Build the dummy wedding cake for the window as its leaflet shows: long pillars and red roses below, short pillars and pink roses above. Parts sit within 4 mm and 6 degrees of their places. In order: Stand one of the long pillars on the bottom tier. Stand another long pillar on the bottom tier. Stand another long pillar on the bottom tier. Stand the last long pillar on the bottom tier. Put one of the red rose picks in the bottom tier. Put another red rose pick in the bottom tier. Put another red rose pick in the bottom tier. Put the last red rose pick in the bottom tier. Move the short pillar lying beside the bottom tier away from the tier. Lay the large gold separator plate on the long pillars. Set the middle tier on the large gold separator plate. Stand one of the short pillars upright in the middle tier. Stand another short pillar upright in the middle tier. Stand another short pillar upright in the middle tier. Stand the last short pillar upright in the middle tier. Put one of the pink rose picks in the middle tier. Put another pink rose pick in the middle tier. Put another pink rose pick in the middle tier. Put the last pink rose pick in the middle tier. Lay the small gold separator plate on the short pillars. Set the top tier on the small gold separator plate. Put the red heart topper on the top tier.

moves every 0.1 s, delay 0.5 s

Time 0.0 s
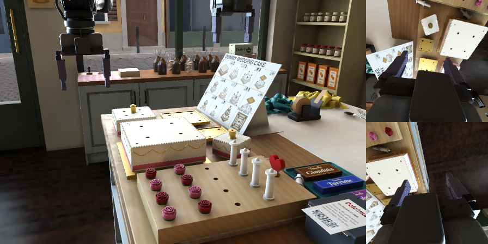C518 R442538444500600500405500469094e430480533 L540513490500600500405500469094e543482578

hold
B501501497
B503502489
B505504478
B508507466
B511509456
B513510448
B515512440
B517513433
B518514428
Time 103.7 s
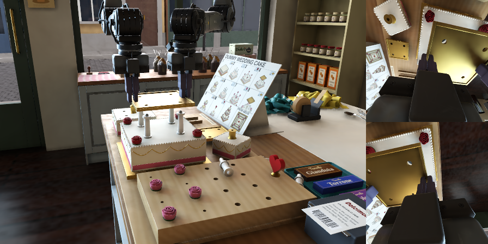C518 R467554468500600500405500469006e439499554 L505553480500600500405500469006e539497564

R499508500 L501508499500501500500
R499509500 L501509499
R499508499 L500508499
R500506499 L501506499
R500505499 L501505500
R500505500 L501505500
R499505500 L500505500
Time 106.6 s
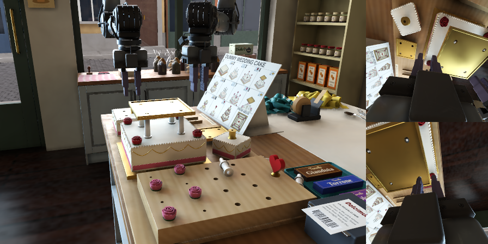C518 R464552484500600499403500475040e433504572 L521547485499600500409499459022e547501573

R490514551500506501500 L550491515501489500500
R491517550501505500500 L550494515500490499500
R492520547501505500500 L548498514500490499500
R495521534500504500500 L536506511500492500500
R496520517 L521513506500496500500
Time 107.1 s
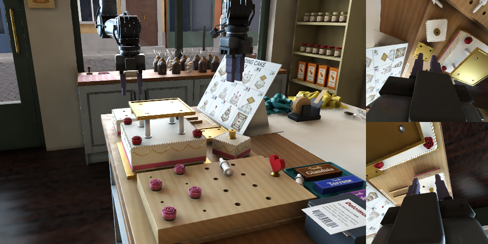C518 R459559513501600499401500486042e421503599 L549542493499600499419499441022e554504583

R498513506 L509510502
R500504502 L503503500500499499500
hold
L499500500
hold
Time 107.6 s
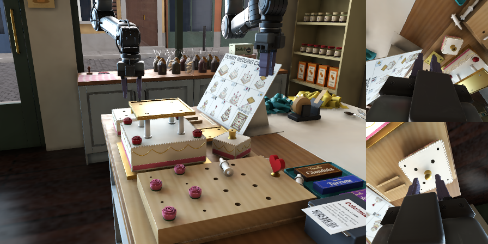C518 R455570536500600500400500495042e414497615 L573542500499600500430499428022e556504588

hold
hold
hold
R501508500
R501517500
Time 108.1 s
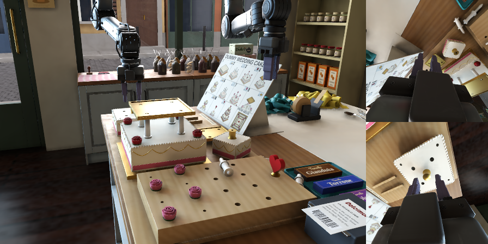C518 R455572537500600500400500495042e414496616 L574543501500600500431500427022e557504588

R501519500
R500518500
R499515500
R500511500
R500506500
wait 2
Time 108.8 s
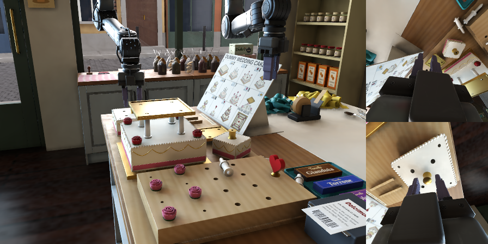C518 R455579537500600500400500495042e417497615 L574543501500600500431500427022e557504588

R500499500500500500460
R500500500500500500460
R500500500500500500460
hold
hold
R500500500500500500467
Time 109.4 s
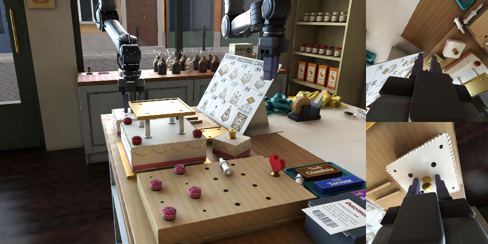C518 R455582537500600500400500495042e418498615 L574543501500600500431500427022e557504588

hold
hold
hold
hold
hold
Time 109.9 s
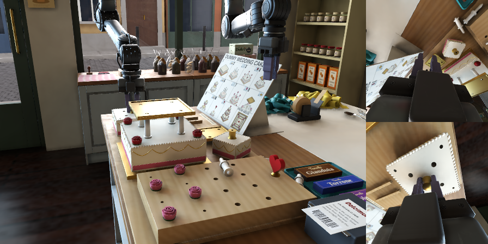C518 R455582537500600500400500495022e418498615 L574543501500600500431500427022e557504588

hold
R500494500
R500487500
R500476499
R500465500
R500459500
R500458499
R502457495
R505458490
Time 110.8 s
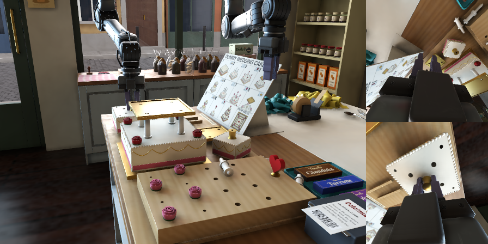C518 R455577537500600500400500495023e416497615 L574543501500600500431500427022e557504588

R508462483
R511467476
R515472470
R517477467
R518482464
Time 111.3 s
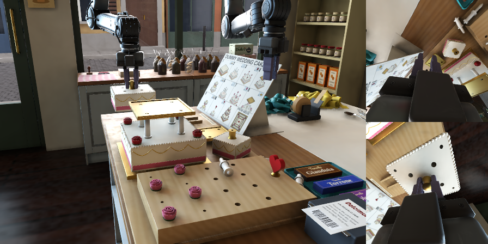C518 R456554536500600500400500495023e408496612 L574543501500600500431500427022e557504588

R518485463
R518486463
R518485464
R518485464
R518485463e529498467
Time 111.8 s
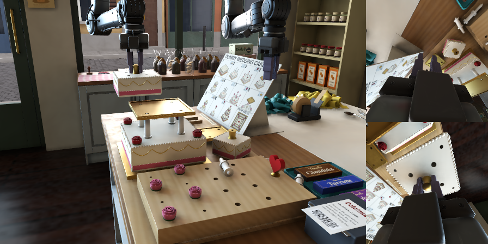C518 R464540519500600500400500495023e416503594 L574543501500600500431500427022e557504588

R518485463e530496468
R519486463e528494467
R518487463
R518490463
R517502465
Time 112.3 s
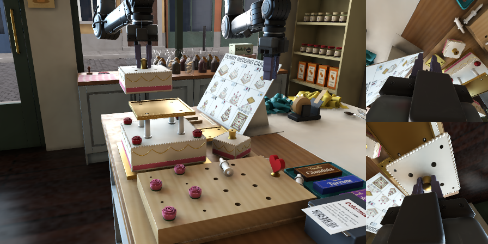C518 R473533499500600500400500495023e429504574 L574543501500600499431500427022e557504588

R515514470
R510520482
R504520492
R500513498
hold
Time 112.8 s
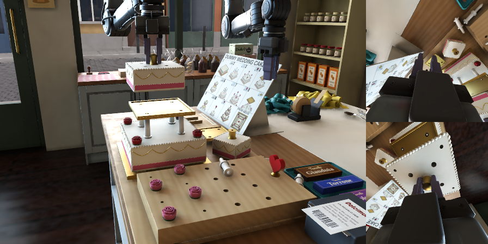C518 R483529479500600500400500495023e442499555 L574543500500600499431500427022e557504588

hold
hold
hold
R501503501501500500500
R502506501502500500500
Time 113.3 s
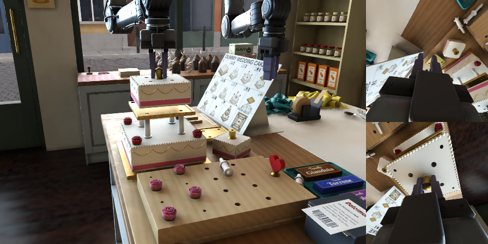C518 R486537474500600500400500495023e444498553 L574543501500600500431500427022e557504588

R501506500502500499500
R500505499
R499505500
R500503500
R499501497
R498500495
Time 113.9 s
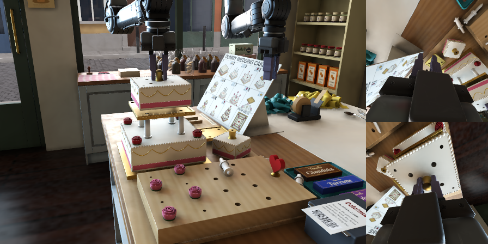C518 R487540474500600502400500495023e445498553 L574543501500600500431500427022e557504588

R499500497499500501500
R500501501498500501500
R500501503498500501500
R500501502
hold
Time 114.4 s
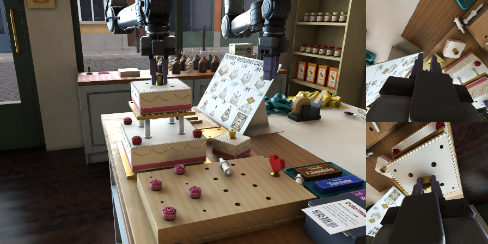C518 R486542473501600502400501495023e446498552 L574543501500600500431500427022e557504588

hold
R500499500500500500500
hold
hold
hold
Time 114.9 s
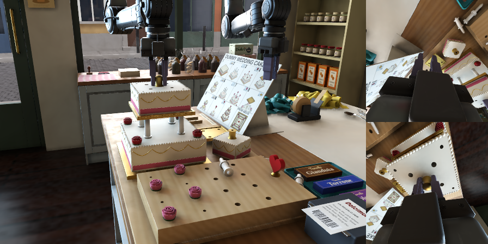C518 R486543474500600500400500495022e444498553 L574543501500600500431500427022e557504588

R500500500500500500514
hold
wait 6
R500482500
R498466502
R487467511500503500500
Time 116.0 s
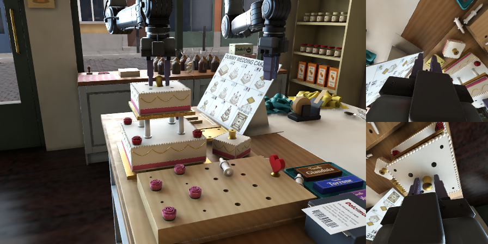C518 R486543474500600500400500495036e444498553 L574543501500600500431500427022e557504588

R474478524501506500500
R465491533501508500500
R461500535500509500500
R459505536500510501500
R460507536501510501500
R460507536501509500500
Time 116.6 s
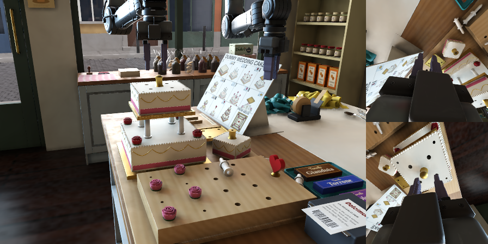C518 R480530479500600500400500499036e440500556 L574543500500600499431500427022e557504588

R460507536501509500500
R460507536500509500500
R461506535500509500500
R461506535501509501500
R461507535501510501500
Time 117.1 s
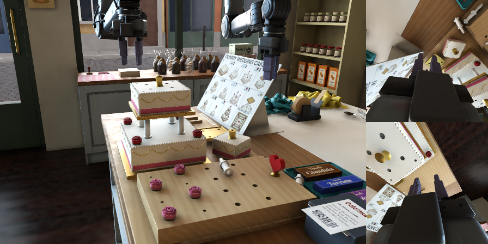C518 R459532498500600500401500517036e426504578 L574543500500600500431500427022e557504588

R462511535500509500500
R465514533500508500500
R475517524500506501500
R485518512500504501500
R493512504
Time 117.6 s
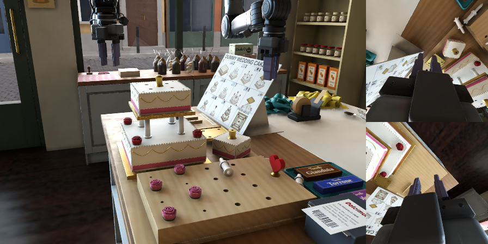C518 R437535518500600500406500534036e417501604 L574543500500600500431500427022e557504588

hold
hold
R500500500
B501500499
B506502491
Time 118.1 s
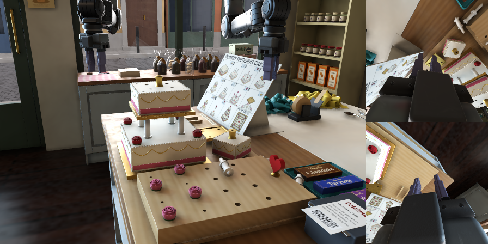C518 R425543529500600500410500543036e422496619 L574543501500600500431500427022e557504588

B515506477
B525510460
B535513447
B541515438
B544516433
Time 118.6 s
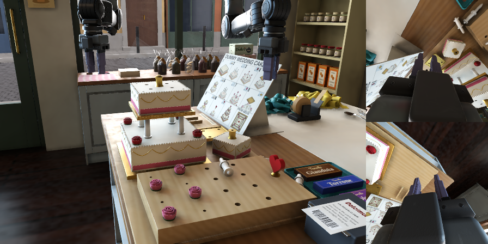C518 R425543530500600500410500544036e422496618 L573544499500600500431500428022e557504587

B544516433
B541515438
B535513447
B526510459
B516506475
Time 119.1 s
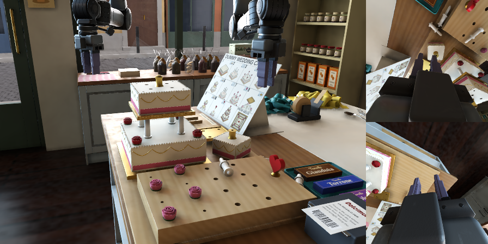C518 R420543525500600500421500562036e436496613 L560543465500600500417500444022e561504554

B506502491
hold
hold
hold
hold
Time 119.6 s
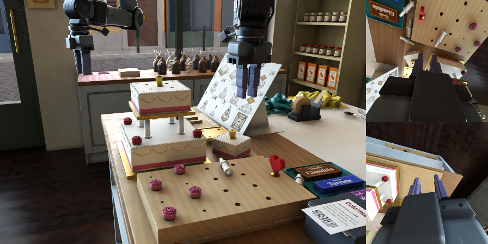C518 R415543522500600500434500575036e446496606 L542543438500600500409500460022e560504526

hold
L500501499500500500519
L497508495501502500500
L494517490503505501500
L490527484505508502500
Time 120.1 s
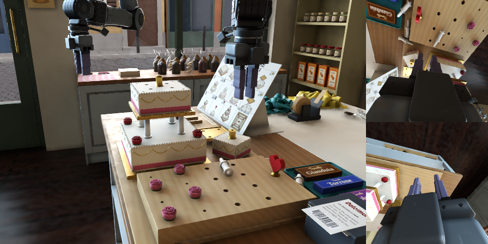C518 R415543522500600500434500575036e446496606 L542543438500600500408500460022e559504526

L488534479506510502500
L487537477506510501500
L488537478505510501500
L489539480505509502500
L491538483504508502500
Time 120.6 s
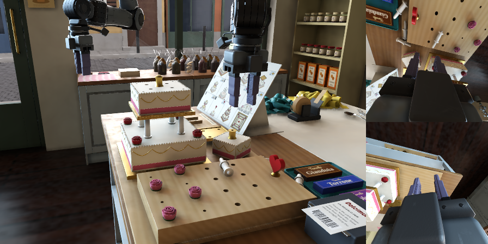C518 R415543523500600500434500575036e446496606 L539551434499600504406500466041e556503520

L494530489502505501500
L498521495501502500500
L500512498500501500500
L500503499
hold
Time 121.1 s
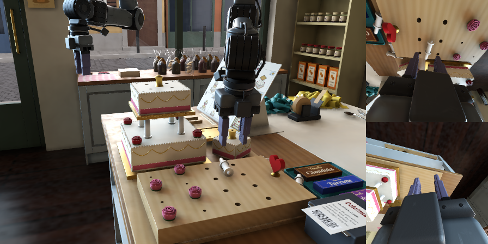C518 R415543522500600500434500575036e446496606 L532572423497599516401500484041e549497501

hold
hold
hold
L500505499
L500510498
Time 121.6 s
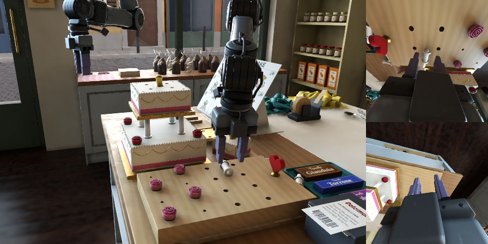C518 R415543522500600500434500575036e446496606 L532578421498599517401500486041e548495497

L501512498
L500513499
L500514501
L500513501
L500511501
L500509501
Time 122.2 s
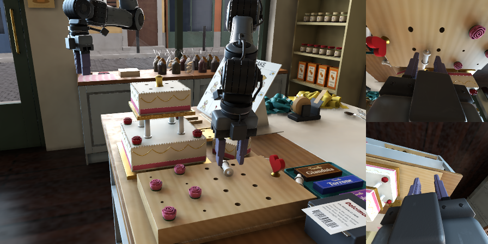C518 R415543522500600500434500575036e446496606 L532581421498599517401500486041e548494495

L500505500500500500500
hold
hold
hold
hold
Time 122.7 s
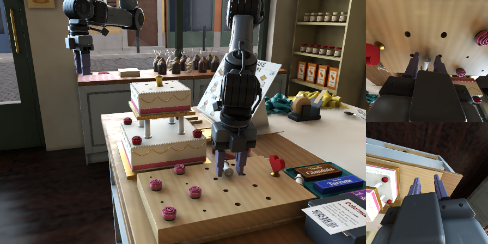C518 R415543522500600500434500575036e446496606 L532588421498599517401500486041e548492491

hold
L500500500500500500460
hold
hold
hold
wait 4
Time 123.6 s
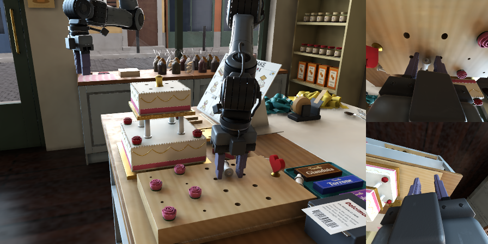C518 R415543522500600500434500575036e446496606 L532588421498599517401500486041e548491491

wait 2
L500491500
L500479500
L500465500
L500454500
L500447500
L499445501
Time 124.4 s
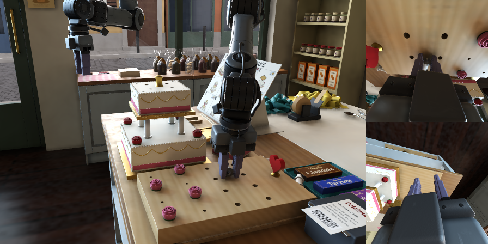C518 R415543522500600500434500575036e446496606 L532588421498599517401500486023e548492492

L498446501500501500500
L496446503498501501500
L491450509494503502500
L485457514489506503500
L481470518486507504500
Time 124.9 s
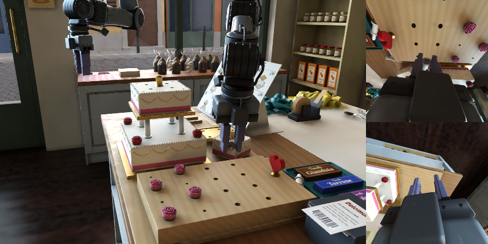C518 R415543522500600500434500575036e446496606 L532565421497599516401500486023e549497501

L479480519485507505500e494509540
L479486519484507505500
L478489519483508505500
L478490519483508505500
L478489520484507506500
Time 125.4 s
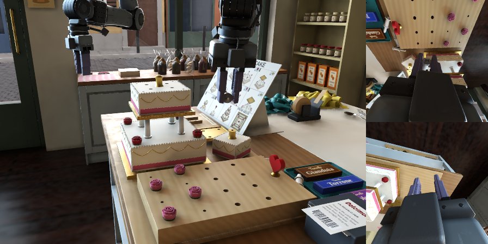C518 R415543522500600500434500575036e446496606 L527538426494600503400495493023e548501513

L479489520484507506500
L478489519483508505500
L478488519483508505500
L479487519483508506500
L477487520483508506500
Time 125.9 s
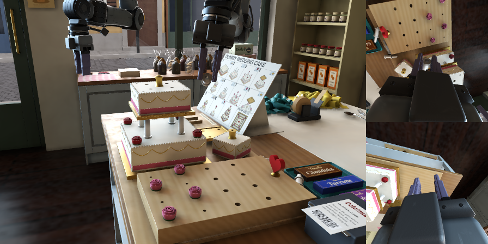C518 R415543522500600500434500575036e446496606 L515531436483595474402486510023e551504536

L477488521483508505500
L478488521483508505500
L478488522484507506500
L478489523484507505500
L479488522483507505500
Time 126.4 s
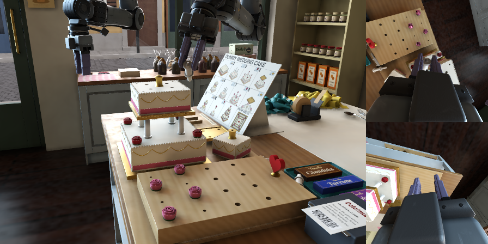C518 R415543523500600500434500575036e446496606 L503524447469580449406482529023e576502545

L479487521483507505500
L478487522483507505500
L478488523483508505500
L479491523483508505500
L479502522484507505500
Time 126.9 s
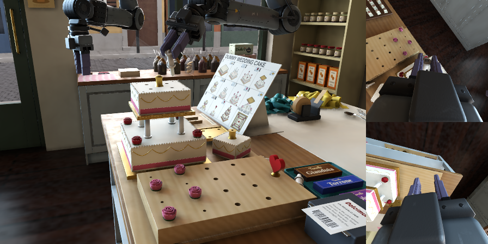C518 R415543523500600500434500575036e446496606 L491517460453557433413485548023e593497541

L480513520485507505500
L487521514490505504500
L495523506496502502500
L498514502499501500500
hold
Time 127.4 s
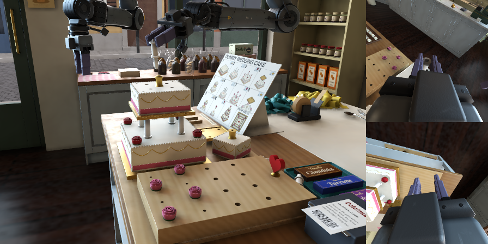C518 R415543522500600500434500575036e446496606 L480511472439529426422495563023e594496547

L501501500
hold
hold
hold
L500501499
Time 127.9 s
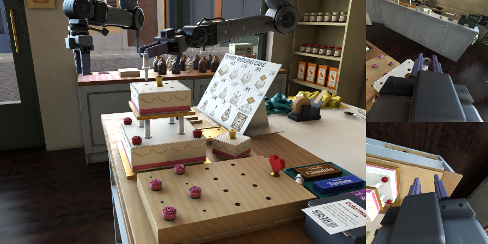C518 R415543522500600500434500575036e446496606 L475520477434517427426500567023e593497547

L500503500
L500505500
L500506500
L500506500
L500506500
L500505500
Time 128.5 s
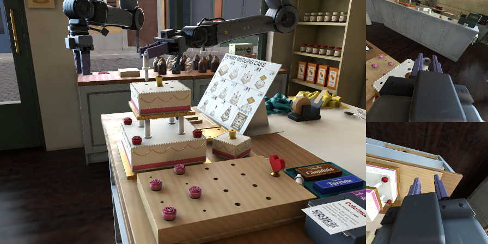C518 R415543522500600500434500575036e446496606 L475521477434517427426500567023e593497547

L500505500
L500506500
L500506500
L500505500
L500505500
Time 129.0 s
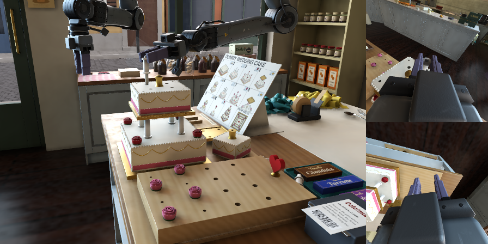C518 R415543522500600500434500575036e446496606 L475524477434517427426500567023e592497547

L500506500
L500506500
L500505500
L500505500
L500506500
